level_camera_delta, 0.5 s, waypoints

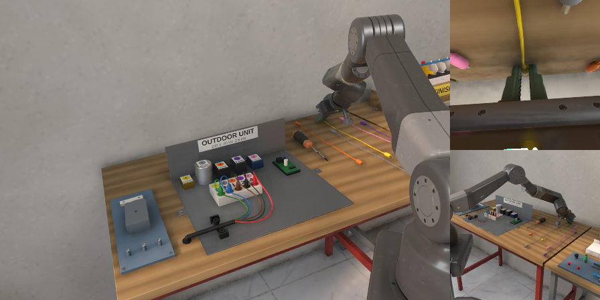R 331 537 1253, -25 71 66, -93 0 -36, 11. Base. Camera 1333, -4 46 89, 100 10 0

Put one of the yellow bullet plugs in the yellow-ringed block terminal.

R501476491500495497489 B500500500
